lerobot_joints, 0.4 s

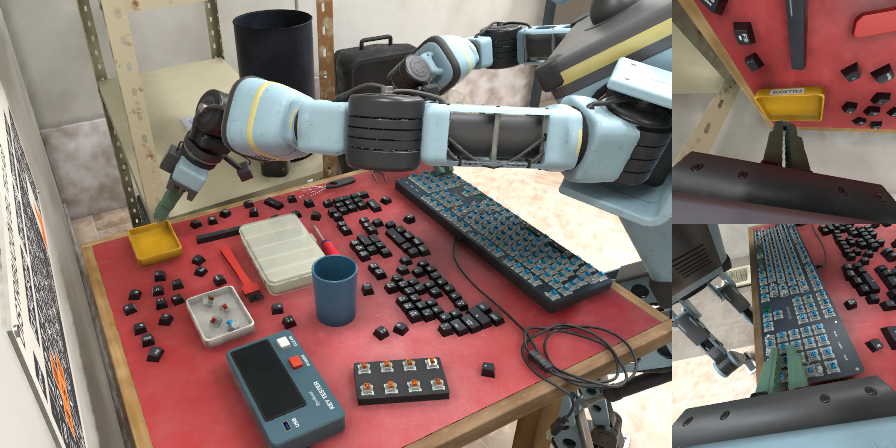R joints 114 18 -86 92 124 -75 101, 402 51 789, -58 45 -68, 57 82 5, 10. L joints 137 41 -116 60 74 -57 61, 761 466 820, 51 33 -79, -54 84 0, 6. Torso joints 259. Base. Camera 69 1089 1346, 41 -73 -54, -88 -48 -2
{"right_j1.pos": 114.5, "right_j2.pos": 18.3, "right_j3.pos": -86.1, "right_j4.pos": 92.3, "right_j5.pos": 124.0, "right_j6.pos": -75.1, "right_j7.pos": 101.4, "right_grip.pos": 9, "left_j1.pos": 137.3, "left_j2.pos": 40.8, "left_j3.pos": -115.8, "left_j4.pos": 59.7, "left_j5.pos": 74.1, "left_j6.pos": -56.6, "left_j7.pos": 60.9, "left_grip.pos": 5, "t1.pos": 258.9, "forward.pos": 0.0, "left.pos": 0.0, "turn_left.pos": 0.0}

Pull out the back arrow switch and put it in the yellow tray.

{"right_j1.pos": 114.2, "right_j2.pos": 18.2, "right_j3.pos": -86.9, "right_j4.pos": 92.3, "right_j5.pos": 122.9, "right_j6.pos": -74.9, "right_j7.pos": 101.4, "right_grip.pos": 9, "left_j1.pos": 136.4, "left_j2.pos": 39.9, "left_j3.pos": -115.4, "left_j4.pos": 57.1, "left_j5.pos": 74.2, "left_j6.pos": -55.2, "left_j7.pos": 59.5, "left_grip.pos": 0, "t1.pos": 258.6, "forward.pos": -0.2, "left.pos": -0.2, "turn_left.pos": 0.0}
